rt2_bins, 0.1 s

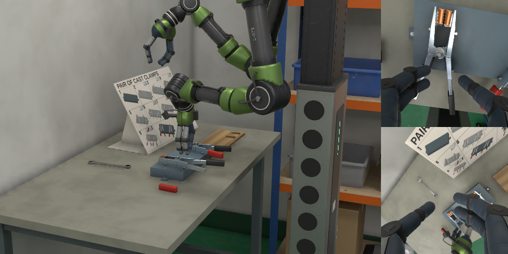R 508 -57 1168, 24 9 -97, -62 -75 -23, 27, tips 0 -23 146, 12 22 146, -12 21 146. L 321 88 898, -3 2 -100, 8 -100 -2, 41, tips 0 29 145, 12 -29 146, -12 -29 146. Base. Camera -480 1904 1549, 38 -88 -28, -92 -40 0

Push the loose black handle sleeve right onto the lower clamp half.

0 128 128 128 128 128 128 200 128 128 128 128 128 128 128 128 128 114 122 127 128 127 136 187 128 128 128 128 128 128 128 128 128 128 128 128
